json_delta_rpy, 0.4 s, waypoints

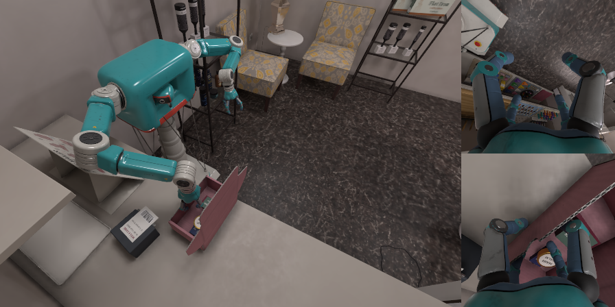R 526 -370 900, -4 0 -100, 100 -1 -4, 46, tips 0 -30 123, 29 0 123, 0 30 123, -30 0 123. L 319 301 824, 26 0 -97, -1 100 0, 96, tips 0 54 123, 55 0 123, 0 -55 123, -55 0 123. Base. Camera 853 -612 1696, -32 53 -79, 85 53 1

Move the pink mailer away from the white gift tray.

{"right": {"position": {"x": 0.0, "y": 0.0, "z": 0.2}, "grip": 0.30, "thumb": {"thumb_x": 0.0, "thumb_y": 3.5, "thumb_z": 0.0}, "index": {"index_x": -4.5, "index_y": 0.0, "index_z": 0.0}, "middle": {"middle_x": 0.0, "middle_y": -4.0, "middle_z": 0.0}, "ring": {"ring_x": 4.5, "ring_y": 0.0, "ring_z": 0.0}}, "left": {"position": {"x": 0.0, "y": 0.1, "z": -0.1}, "rotation": {"roll": 0.2, "pitch": -0.1, "yaw": -0.3}, "thumb": {"thumb_x": 0.0, "thumb_y": -0.6, "thumb_z": 0.3}, "index": {"index_x": 0.7, "index_y": 0.0, "index_z": 0.0}, "middle": {"middle_x": 0.0, "middle_y": 0.3, "middle_z": 0.0}, "ring": {"ring_x": 0.1, "ring_y": 0.0, "ring_z": -0.4}}, "base": {"forward": 0.1, "left": 0.0, "turn_left": 0.0}}
